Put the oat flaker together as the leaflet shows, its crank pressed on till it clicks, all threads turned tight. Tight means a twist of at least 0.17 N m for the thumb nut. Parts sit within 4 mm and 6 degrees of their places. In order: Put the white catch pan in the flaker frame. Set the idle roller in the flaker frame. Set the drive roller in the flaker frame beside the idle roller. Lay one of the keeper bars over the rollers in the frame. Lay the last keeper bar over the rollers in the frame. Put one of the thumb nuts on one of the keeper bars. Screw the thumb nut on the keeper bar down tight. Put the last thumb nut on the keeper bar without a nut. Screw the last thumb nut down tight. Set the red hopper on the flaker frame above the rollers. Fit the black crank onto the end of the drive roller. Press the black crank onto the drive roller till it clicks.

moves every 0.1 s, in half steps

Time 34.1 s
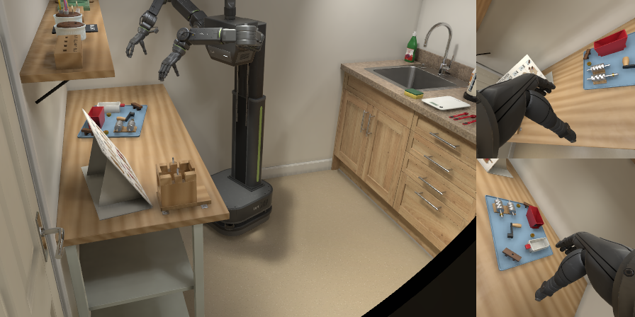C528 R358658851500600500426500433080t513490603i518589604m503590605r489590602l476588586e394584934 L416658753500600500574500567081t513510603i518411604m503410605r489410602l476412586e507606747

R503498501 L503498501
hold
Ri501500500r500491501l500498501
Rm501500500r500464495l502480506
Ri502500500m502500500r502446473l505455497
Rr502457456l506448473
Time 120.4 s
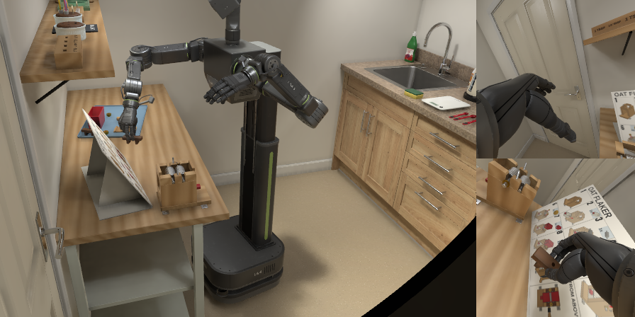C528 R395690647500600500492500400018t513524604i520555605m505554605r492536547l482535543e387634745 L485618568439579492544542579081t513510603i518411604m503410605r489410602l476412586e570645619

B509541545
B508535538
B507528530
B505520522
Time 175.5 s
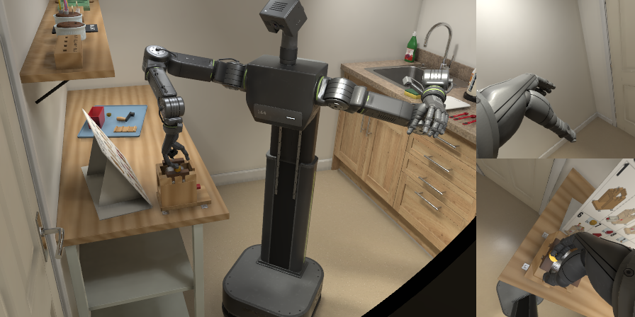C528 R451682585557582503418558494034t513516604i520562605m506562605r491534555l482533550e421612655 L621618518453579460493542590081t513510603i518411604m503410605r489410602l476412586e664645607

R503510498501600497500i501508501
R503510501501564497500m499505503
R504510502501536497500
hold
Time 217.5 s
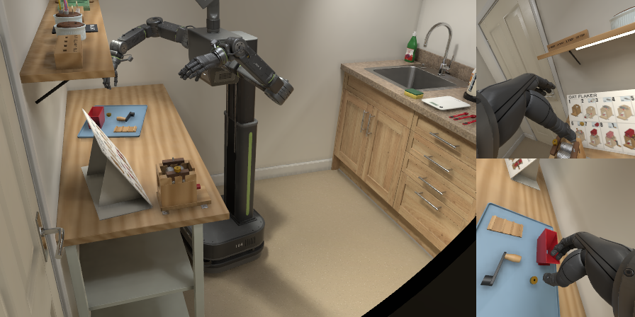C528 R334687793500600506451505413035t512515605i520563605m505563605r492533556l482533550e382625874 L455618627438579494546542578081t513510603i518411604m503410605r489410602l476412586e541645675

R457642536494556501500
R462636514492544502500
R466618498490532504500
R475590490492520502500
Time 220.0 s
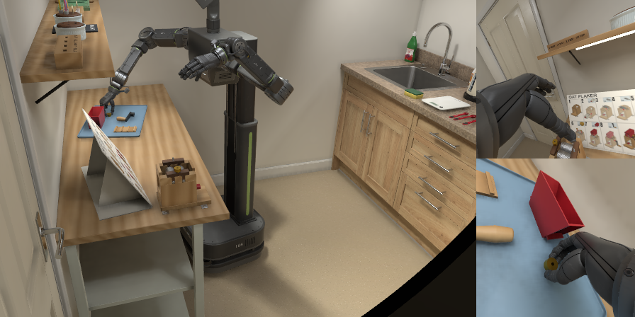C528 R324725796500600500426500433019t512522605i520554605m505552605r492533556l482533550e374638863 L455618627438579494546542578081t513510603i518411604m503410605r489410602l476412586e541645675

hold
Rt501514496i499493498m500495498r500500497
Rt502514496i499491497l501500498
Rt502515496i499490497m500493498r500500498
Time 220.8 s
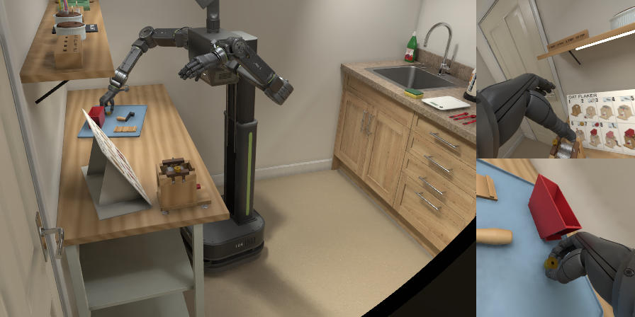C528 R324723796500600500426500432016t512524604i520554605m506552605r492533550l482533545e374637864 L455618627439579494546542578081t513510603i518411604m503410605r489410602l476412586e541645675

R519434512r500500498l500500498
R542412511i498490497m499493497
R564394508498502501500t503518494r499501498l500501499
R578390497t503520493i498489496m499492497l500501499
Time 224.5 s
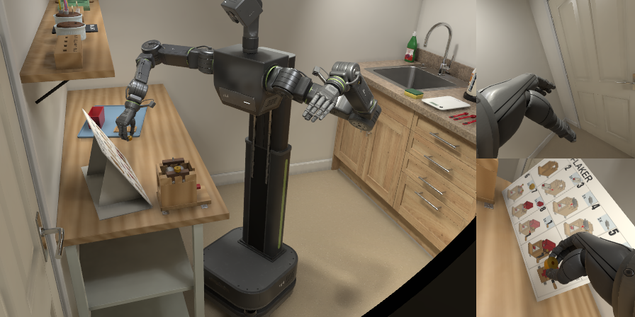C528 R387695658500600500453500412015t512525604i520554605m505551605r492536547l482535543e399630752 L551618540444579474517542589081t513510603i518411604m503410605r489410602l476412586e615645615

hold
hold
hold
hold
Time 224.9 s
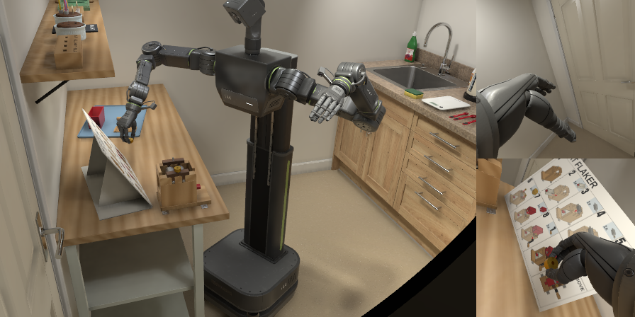C528 R388695656500600500454500411015t512525604i520554605m505551605r492536547l482535543e400630749 L553617539445579473516542589081t513510603i518411604m503410605r489410602l476412586e617645613

hold
hold
hold
hold
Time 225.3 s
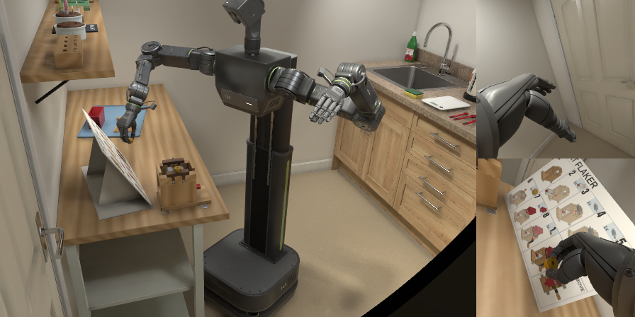C528 R388695655500600500454500411015t512525604i520554605m505551605r492536547l482535543e400630749 L553618538444579473516542589081t513510603i518411604m503410605r489410602l476412586e617645613

hold
hold
hold
Rt502519494i498487495
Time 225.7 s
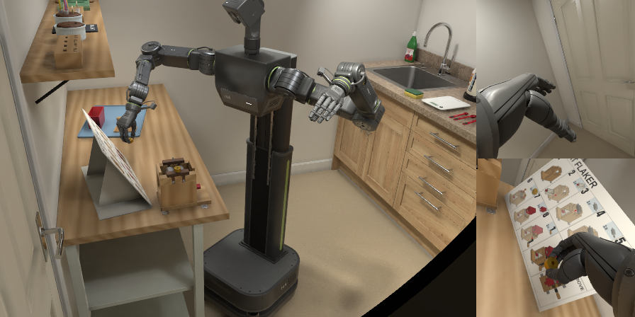C528 R388695655500600500454500411015t512525604i520554605m505551605r492536547l482535543e400630749 L553617539445579473516542589081t513510603i518411604m503410605r489410602l476412586e617645613

hold
hold
R506492499500498500500
R511484491500494500500
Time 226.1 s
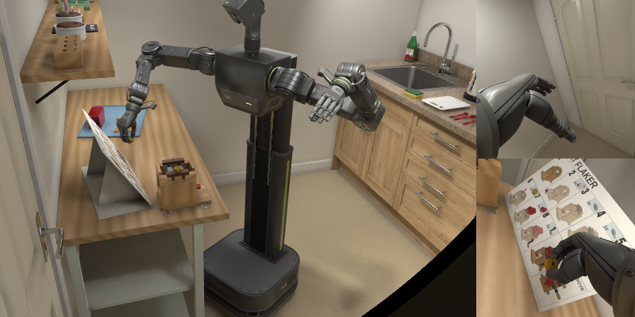C528 R388695655500600500454500411015t511524604i520553605m505551605r492536547l482535543e400630749 L553618538444579473516542589081t513510603i518411604m503410605r489410602l476412586e617645613

R527472472500484500500
R544462454500472500500
R567450433498456501500
R583440418498442501500t505520493i498488496
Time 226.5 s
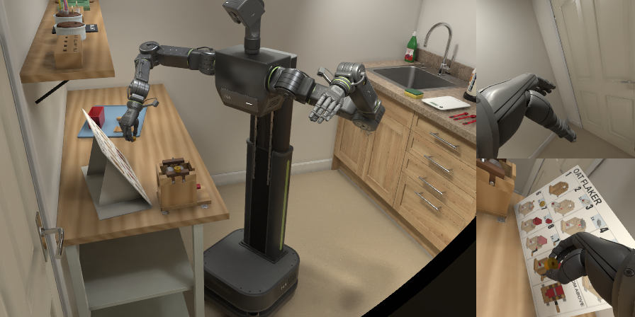C528 R394690649500600500466500406015t511524604i520553605m505551605r492536547l482535543e398629744 L553618538445579473516542589081t513510603i518411604m503410605r489410602l476412586e617645613

R595436411500432500500
R601436409500424500500e474466401
R604440410500418500500
R605448412498414501500
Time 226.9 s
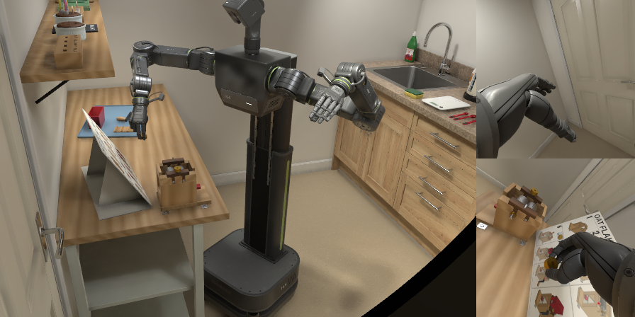C528 R409680634499600500504500400015t512524604i520554605m505551605r492536547l482535543e393624730 L553618538445579473516542589081t513510603i518411604m503410605r489410602l476412586e617645613

R608462412498414501500
R609478409500414500500
R610498408499418498500e505502356
R608514408499424498500
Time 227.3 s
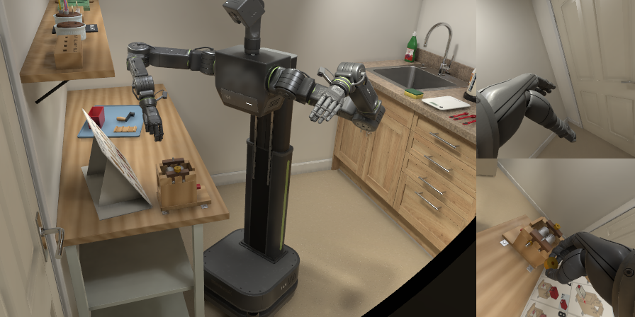C528 R426676620499600500549501413015t512524604i520554605m505551605r492536547l482535543e392622709 L553618538445579473516542589081t513510603i518411604m503410605r489410602l476412586e617645613

R593526419499438498500
R577532434499454498500
R551532457499472498500
R529528478499484498500
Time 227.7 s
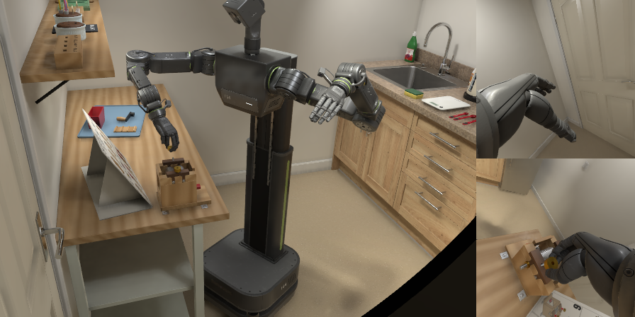C528 R439680608499600500572501431015t512524604i520554605m505551605r492536547l482535543e395626691 L553618538444579473516542589081t513510603i518411604m503410605r489410602l476412586e617645613

hold
R503510501
hold
hold
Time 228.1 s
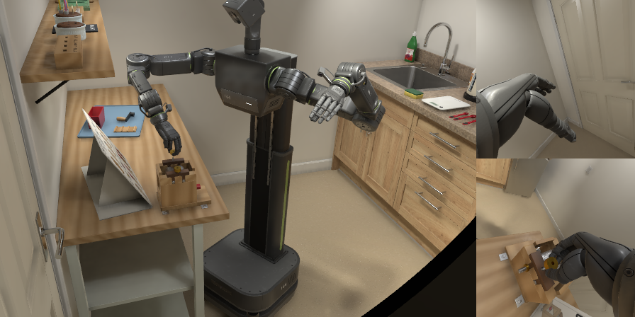C528 R440683606500600500575500433015t512524604i520554605m505551605r492536547l482535543e396628689 L553618538444579473516542589081t513510603i518411604m503410605r489410602l476412586e617645613

hold
Rt502519494m500494498
hold
hold
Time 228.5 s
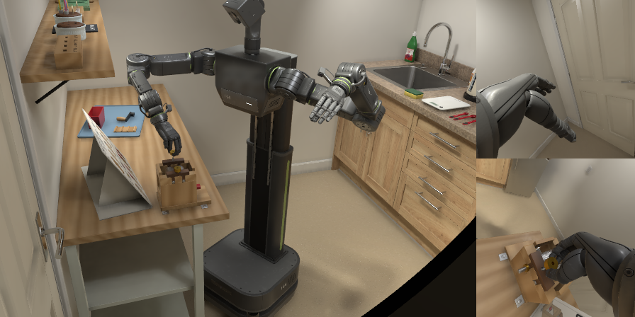C528 R440683606500600500575500433016t511524604i520553605m505552605r492536547l482535543e396628689 L553618538444579473516542589081t513510603i518411604m503410605r489410602l476412586e617645613

R499498506
hold
hold
hold
R498502504498500501500
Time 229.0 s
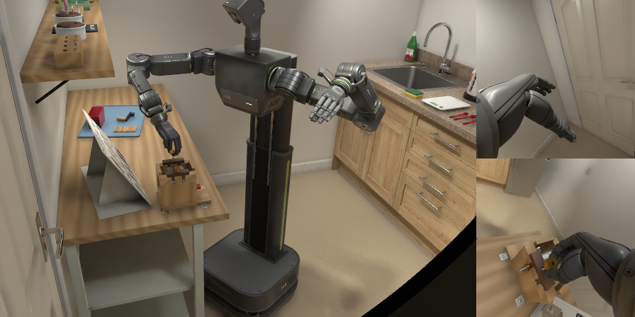C528 R440683606500600500575500433016t511524604i520553605m505552605r492536547l482535543e396628689 L553618538444579473516542589081t513510603i518411604m503410605r489410602l476412586e617645613

R497508502497500502500
R498514504t504519494m500493497
R498518504497500502500
R499518503
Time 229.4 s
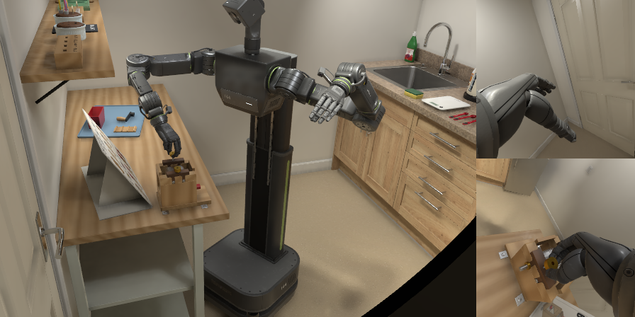C528 R440685606499600498575500433016t512524604i520553605m505551605r492536547l482535543e396629689 L553618538444579473516542589081t513510603i518411604m503410605r489410602l476412586e617645613

R499518503
R499514503500502500500e501500497
R499508503500506500500
R500500504500512500500
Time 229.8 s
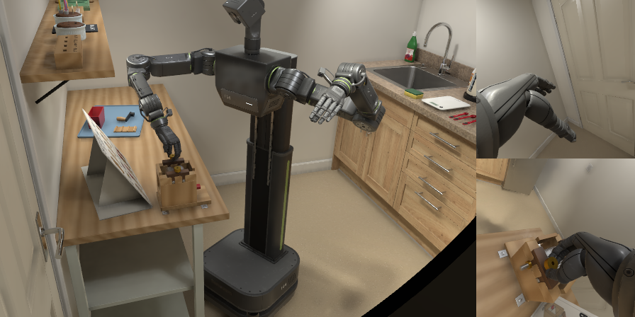C528 R440687606499600498573500432015t512524604i520554605m505552605r492536547l482535543e396629689 L553618538444579473516542589081t513510603i518411604m503410605r489410602l476412586e617645613

R499498506500518500500
R499498506500522500500
R499498506500522500500
R499498506500520500500
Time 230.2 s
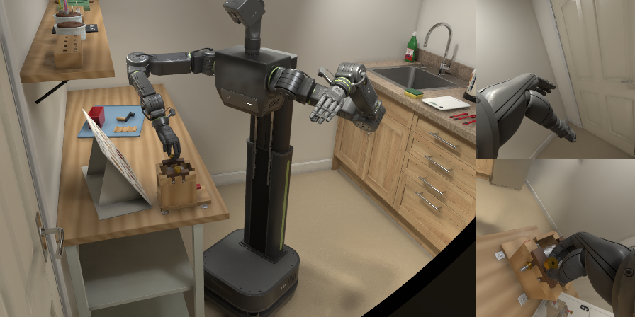C528 R440687606498600499566500424015t511525604i520554605m505552605r492536547l482535543e395627690 L553618538444579473516542589081t513510603i518411604m503410605r489410602l476412586e617645613

R500498504500514500500
Rt506519494i498486495
hold
hold
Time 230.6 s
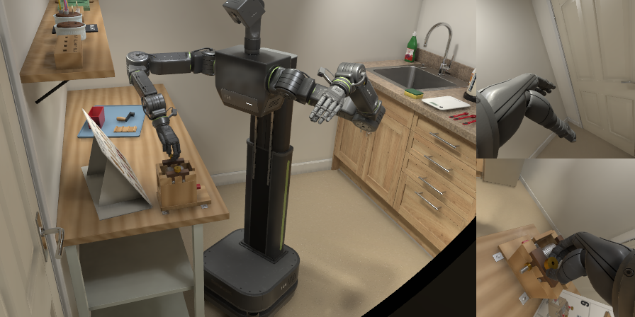C528 R440687606498600499562500421015t511525604i521554605m505552605r492536547l482535543e395627690 L553618538444579473516542589081t513510603i518411604m503410605r489410602l476412586e617645613

hold
Rt504514496i498490497m500494498
Rt501505499i499496499m500498499
Rt500499500i500501500m500501500
Rt500499500i500501500m500501500
Rt500498500i500502500m500502500
Rt501498500i500502500m500502500
R499500503t501495500i500505500m500506500r500499501l500499501
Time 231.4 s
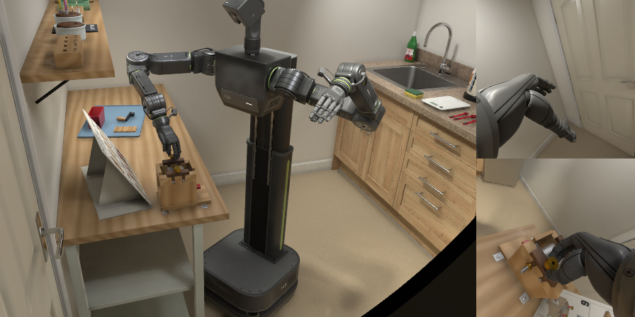C528 R440687606498600499562500421022t511522605i521557606m505555606r492536547l482535543e395626690 L553618538444579473516542589081t513510603i518411604m503410605r489410602l476412586e617645613

Rt501494500i500507500m500510499r500500503
R499500503i499505500m500507500r500498505l500498504
Rm500503500r500499503
Rr500498503
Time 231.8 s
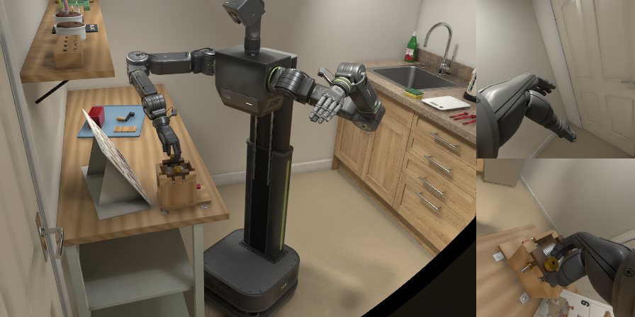C528 R440687606498600499562500421034t512517605i520563606m505563605r492534551l482533546e395627690 L553618538444579473516542589081t513510603i518411604m503410605r489410602l476412586e617645613

Rr500499503
Rl501500501
Rl501500501
Rr500500501l500500501
R502496503501500497500r500500501l500500501
R502494503502500496500l500500501
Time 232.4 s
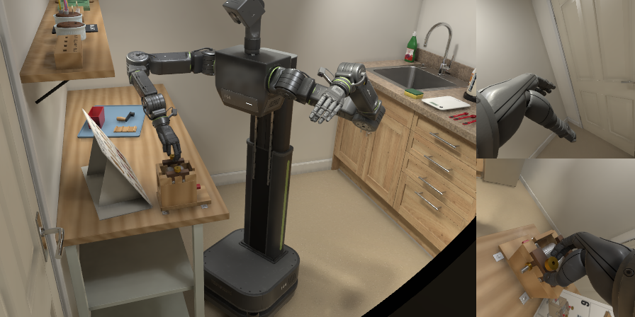C528 R440687606498600499562500421034t512516605i520563606m505563605r492533555l482533548e395627690 L553618538444579473516542589081t513510603i518411604m503410605r489410602l476412586e617645613

R502488503l500500501
R501484502l500500502
R501478502
R499476503
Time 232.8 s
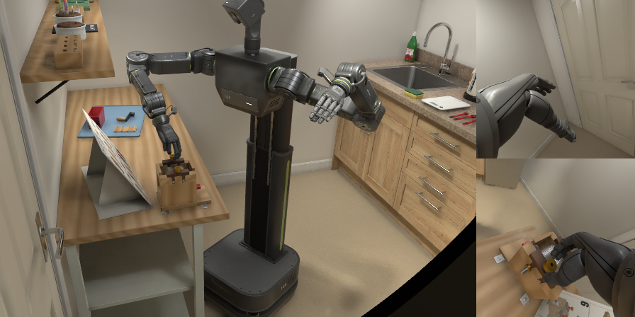C528 R440685606500600500562500421034t512516605i520563606m505563605r492533555l482533550e395626690 L553618538444579473516542589081t513510603i518411604m503410605r489410602l476412586e617645613

R500476504506496506500
R499478506515492512500
R497484507523488519500e516466462
R494488506527486525500e523460450
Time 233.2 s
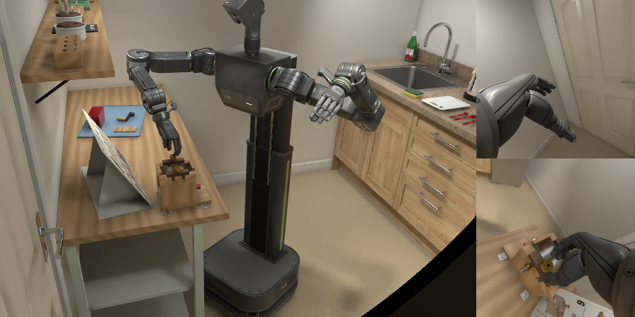C528 R440682607495600506564508424034t512516605i520563606m505563605r492533555l482533550e396623688 L553618538444579473516542589081t513510603i518411604m503410605r489410602l476412586e617645613

R497492507530484529500
R497492507531482531500
R497492507531482531500
R497490507531482531500
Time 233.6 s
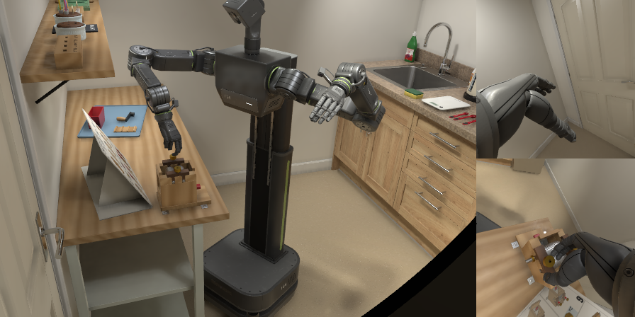C528 R439681608478595521568530433034t512516605i520563606m505563605r492533555l482533550e401617679 L553618538444579473516542589081t513510603i518411604m503410605r489410602l476412586e617645613

R496490505529482532500
R498490504527482533500e547458443
R498496504523484530500e549456446
R499502503520488525500
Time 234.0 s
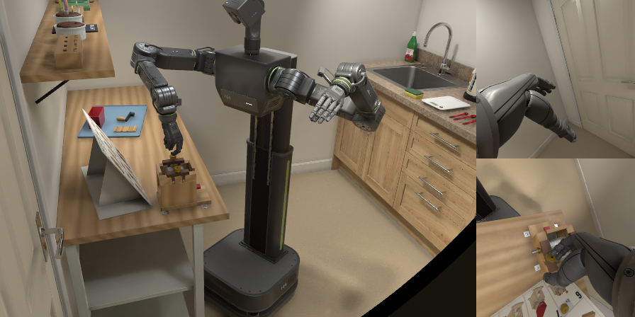C528 R438680609460586532567551446034t512516605i520563606m505563605r492533555l482533550e407611671 L553618538445579473516542589081t513510603i518411604m503410605r489410602l476412586e617645613

R499510503512492516500
R499514503
R498514504
R498512504500504500500
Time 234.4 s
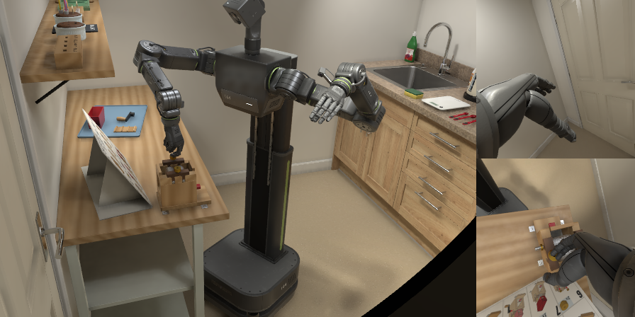C528 R437681609453581535565559451034t512516605i520562606m505563605r492533555l482533550e411610667 L553618538444579473516542589081t513510603i518411604m503410605r489410602l476412586e617645613

R500508504500522500500
R500506507500548500500e503494498
R501506509500584500500
R502504508500614500500i501503500e504480502
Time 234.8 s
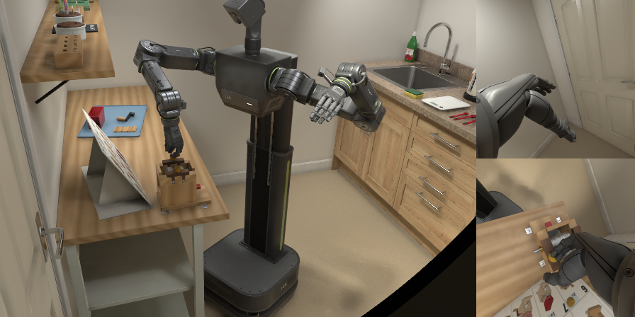C528 R438682609461581544554558439032t512516605i519560605m505561605r492533555l482533550e411609667 L553618538444579473516542589081t513510603i518411604m503410605r489410602l476412586e617645613

R505504509500634500500i501504500m500503501e503478505
R505504509500644500500
R507504507500646500500i501505500m500504501
R508504505502648499500i501505501
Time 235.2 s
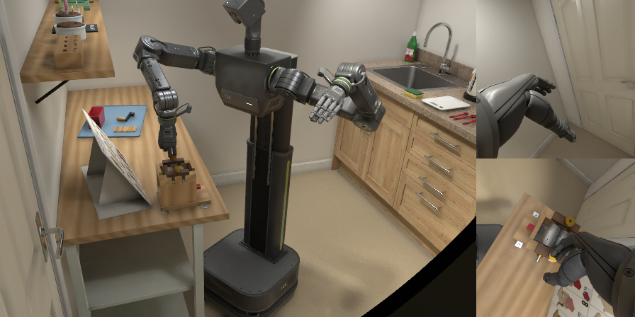C528 R440682610501581558498558419032t512516605i520561605m505561605r492533555l482533550e411606668 L553618538444579473516542589081t513510603i518411604m503410605r489410602l476412586e617645613

R508504502502648499500m500504501
R507504500502648499500i501505501
R507506500500648500500m500504502e509472504
R506506499500648500500
